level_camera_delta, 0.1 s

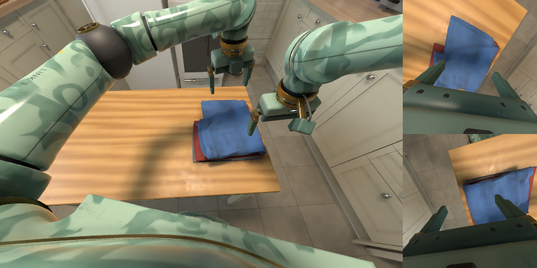R 203 322 220, 9 100 1, -99 9 -8, 110. L 96 309 392, 9 100 2, 97 -9 23, 110. Base. Camera 501, 0 85 53, 100 0 0

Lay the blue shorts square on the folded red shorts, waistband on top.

R516484492499502507500 L465478486498492508500 B500500500
